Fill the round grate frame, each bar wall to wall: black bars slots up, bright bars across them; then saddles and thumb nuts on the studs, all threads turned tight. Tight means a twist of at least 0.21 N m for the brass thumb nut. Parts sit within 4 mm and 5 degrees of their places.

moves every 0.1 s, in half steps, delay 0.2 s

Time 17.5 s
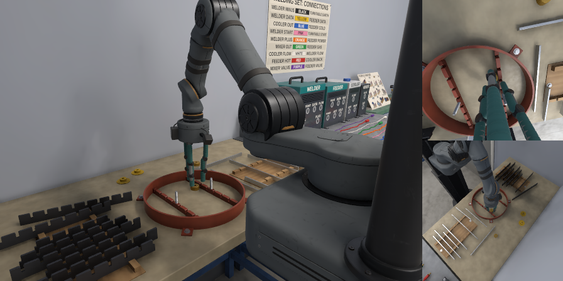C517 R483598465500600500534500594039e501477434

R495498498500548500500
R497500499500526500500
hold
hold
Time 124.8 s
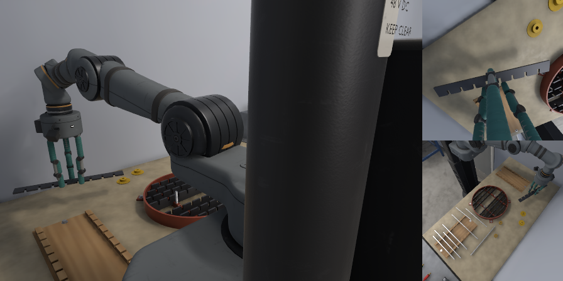C517 R393586442500600500558500582044e439510404

B500496500
B500489500
B500480500
B500472500
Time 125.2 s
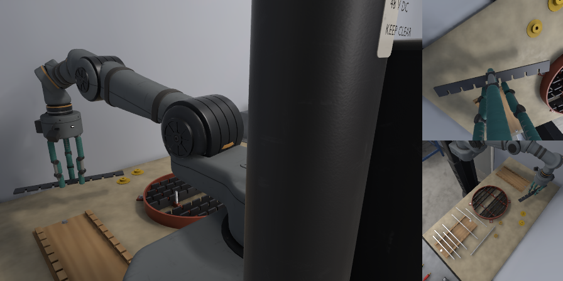C517 R393586442500600501558500582044e439510405

B500465500
B500458500
B500452500
B500447499
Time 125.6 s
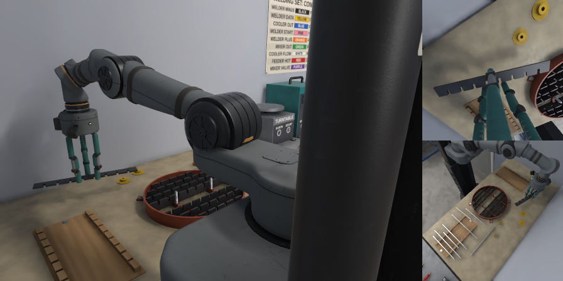C517 R403586451500600500558500582044e448510412

B500442499
B500438500
B500435500
B500432500
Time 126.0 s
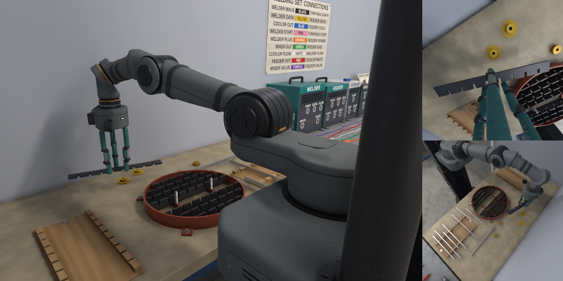C517 R422586467500600500558500582044e466510428

B500431500
B500431500
B500431499
B500432499
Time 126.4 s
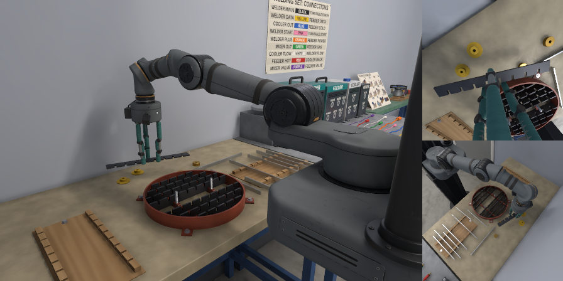C517 R445586488500600500558500582044e488510448

B500435500
B500438500
B500442500
B500448500
